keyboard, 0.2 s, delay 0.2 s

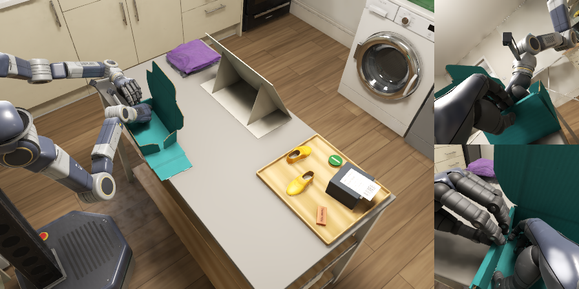R -342 1098 1101, -29 86 42, 83 0 56, 42, tips 16 7 117, 15 85 118, 6 44 74, -10 40 66, -21 39 60. L -360 1039 1114, 48 58 -66, -34 82 46, 12, tips 15 -33 124, 21 -60 126, 4 -60 126, -13 -60 122, -27 -58 109. Base. Camera 1111, 0 76 65, 100 0 0

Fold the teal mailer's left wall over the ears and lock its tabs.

R> x1 thumb -1 1 0 index 1 0 0 L> a1 w1 x11 thumb 0 -2 -1 index 0 2 -1 middle 0 3 -1 ring 0 1 1 little 0 2 0
